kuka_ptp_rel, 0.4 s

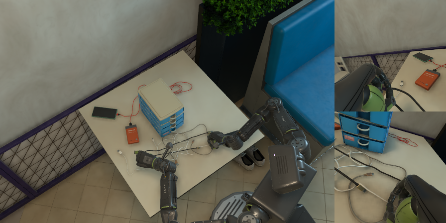R joints 64 44 -91 125 21 -85 124, 448 -118 -5, 18 31 -93, 86 -51 0, 0, tips 18 38 106, 19 50 107, 6 45 63, -10 43 56, -22 41 51. L joints 80 45 -81 96 29 -62 93, 657 210 151, 43 -20 -88, -85 -42 -32, 0, tips 18 -45 106, 18 -59 108, 7 -45 63, -10 -43 56, -22 -42 51. Torso joints 307. Base. Camera 83 658 1812, 33 -38 -86, -78 -63 -2

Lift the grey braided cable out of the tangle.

L: PTP_REL {A1 -0.11, A2 -0.20, A3 -0.02, A4 -0.06, A5 -0.18, A6 -0.07, A7 0.15}
